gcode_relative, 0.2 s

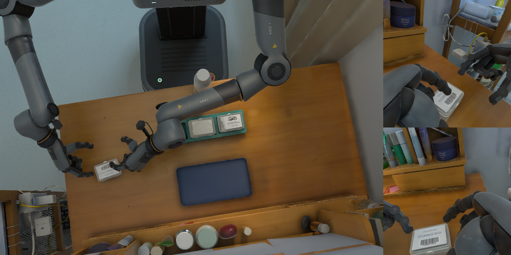R 559 -322 79, 1 71 -71, 99 -10 -8, 47, tips 17 3 124, 27 89 125, 6 44 75, -13 40 67. L 541 -220 80, -32 -64 -70, -92 38 8, 46, tips 17 -4 124, 27 -89 125, 6 -44 75, -13 -40 67. Base. Camera 688 4 1449, -16 1 -99, 5 100 0

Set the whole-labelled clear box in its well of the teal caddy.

T1 G91 G1 X21.0 Y2.0 Z-2.1 A-1.1 B0.1 C7.6 S46.6
T2 G91 G1 X0.0 Y0.0 Z0.0 A0.0 B0.0 C0.0 S45.6
